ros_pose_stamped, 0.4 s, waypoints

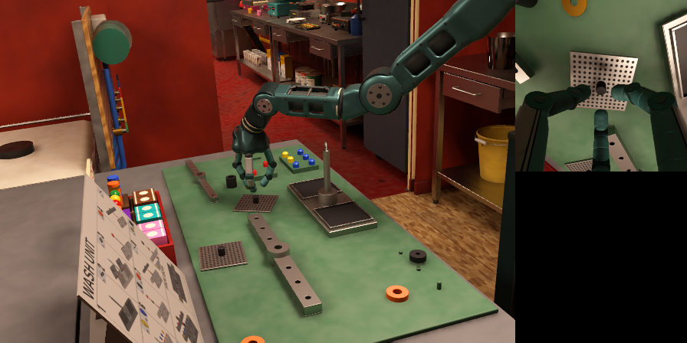R 465 -436 949, 0 0 -100, -43 90 0, 30, tips 0 -23 153, 20 12 152, -20 12 152. Base. Camera 970 747 1487, -37 -85 -37, -90 43 -9
pose: {position: {x: 0.4650, y: -0.4361, z: 0.9491}, orientation: {x: -0.222, y: 0.975, z: -0.002, w: 0.000}}
gripper: {position: 0.0296}
thumb: {thumb_x: 0.0000, thumb_y: -0.0233, thumb_z: 0.1527}
index: {index_x: 0.0199, index_y: 0.0115, index_z: 0.1520}
middle: {middle_x: -0.0199, middle_y: 0.0115, middle_z: 0.1520}
base: {forward: 0.0000, left: 0.0000, turn_left: 0.000}

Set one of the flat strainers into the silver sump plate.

pose: {position: {x: 0.4657, y: -0.4339, z: 0.9343}, orientation: {x: -0.221, y: 0.975, z: 0.003, w: 0.000}}
gripper: {position: 0.0287}
thumb: {thumb_x: 0.0000, thumb_y: -0.0213, thumb_z: 0.1527}
index: {index_x: 0.0190, index_y: 0.0112, index_z: 0.1526}
middle: {middle_x: -0.0190, middle_y: 0.0112, middle_z: 0.1526}
